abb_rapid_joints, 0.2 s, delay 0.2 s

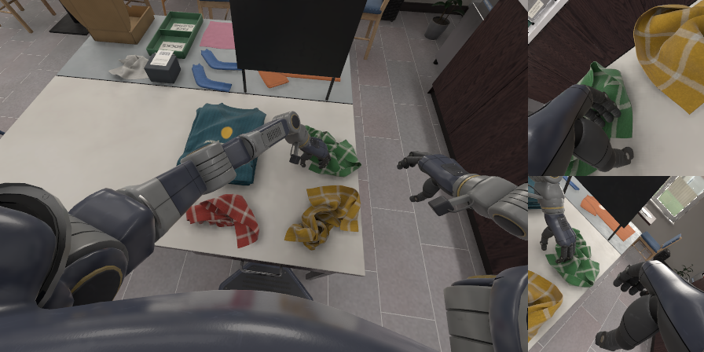R joints 95 98 -122 120 49 -14 37, 401 -327 1022, 17 4 -99, 95 26 17, 73, tips 15 3 124, 21 90 125, 4 90 125, -12 92 122, -27 91 109. L joints -16 55 -48 17 83 -50 -77, 546 -115 815, 0 -3 -100, -9 100 -3, 48, tips 16 -14 124, 21 -76 125, 4 -77 125, -13 -75 122, -28 -76 109. Torso joints 689. Base. Head 8 62. Camera 96 8 1532, 47 7 -88, 14 -99 0
T_ROB_R: MoveAbsJ [95.3,98.2,-122.1,119.6,49.2,-13.6,37.1], vmax, fine, tool0;
T_ROB_R: g_MoveTo 72.6;
T_ROB_R: Set_thumb [15.1,2.7,124.5];
T_ROB_R: Set_index [21.1,90.2,125.2];
T_ROB_R: Set_middle [3.8,90.4,125.2];
T_ROB_R: Set_ring [-12.3,91.5,122.0];
T_ROB_R: Set_little [-27.1,90.8,108.6];
T_ROB_L: MoveAbsJ [-16.2,54.6,-48.1,16.9,83.0,-50.1,-77.4], vmax, fine, tool0;
T_ROB_L: g_MoveTo 47.7;
T_ROB_L: Set_thumb [15.6,-13.9,124.4];
T_ROB_L: Set_index [20.6,-76.5,125.2];
T_ROB_L: Set_middle [3.8,-76.7,125.4];
T_ROB_L: Set_ring [-12.7,-74.7,121.8];
T_ROB_L: Set_little [-27.5,-76.2,109.4];
Set_torso [689.3];
Set_base [0.0,0.0,0.0];
Set_head [8.1,61.9];

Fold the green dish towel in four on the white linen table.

T_ROB_R: MoveAbsJ [95.2,98.3,-122.1,119.6,49.3,-13.5,37.1], vmax, fine, tool0;
T_ROB_R: g_MoveTo 72.9;
T_ROB_R: Set_thumb [15.2,2.4,124.4];
T_ROB_R: Set_index [21.0,89.9,125.2];
T_ROB_R: Set_middle [3.9,90.1,125.3];
T_ROB_R: Set_ring [-12.2,91.7,122.0];
T_ROB_R: Set_little [-27.6,92.1,108.2];
T_ROB_L: MoveAbsJ [-17.9,55.1,-46.9,14.2,84.2,-49.5,-79.4], vmax, fine, tool0;
T_ROB_L: g_MoveTo 21.1;
T_ROB_L: Set_thumb [16.5,-34.5,121.6];
T_ROB_L: Set_index [20.6,-65.6,124.5];
T_ROB_L: Set_middle [3.9,-69.7,124.7];
T_ROB_L: Set_ring [-12.7,-68.8,121.7];
T_ROB_L: Set_little [-27.6,-70.7,109.4];
Set_base [0.0,0.1,0.0];
